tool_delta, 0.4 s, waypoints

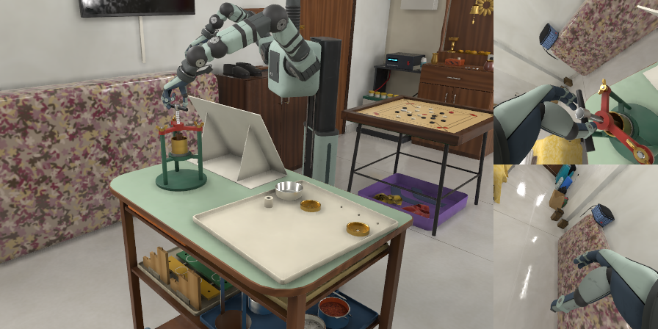R -243 280 2171, -1 100 -1, -100 -2 -7, 74, tips 13 -4 105, 20 83 105, 5 83 105, -8 34 55. L -244 352 1482, 0 100 0, 92 0 -39, 42, tips 19 -13 105, 19 -71 105, 5 -65 104, -8 -34 53. Base. Camera 635, 0 36 93, 100 0 0

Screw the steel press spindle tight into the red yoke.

R500500500 L501498500500500510503t493501500i502501500m500495502r500500497 B500500500
